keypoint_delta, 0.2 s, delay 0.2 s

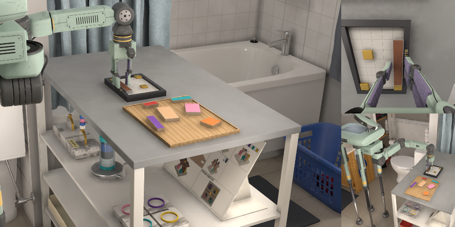R -148 704 1918, 0 100 0, -88 0 -48, 31. Base. Camera 745, 1 39 92, 100 -4 0

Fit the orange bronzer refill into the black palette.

R528476475525500516475500483
